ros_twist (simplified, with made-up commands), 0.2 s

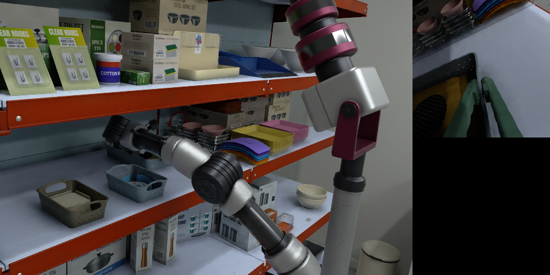R 646 -34 1265, 10 -86 -51, -97 3 -24, 0. Camera -253 906 1691, 59 -77 -26, -78 -62 8

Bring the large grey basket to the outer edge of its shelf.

twist: {linear: {x: 0.001, y: 0.000, z: 0.034}, angular: {x: 0.01, y: -0.06, z: 0.00}}
gripper: {position: 0.000}
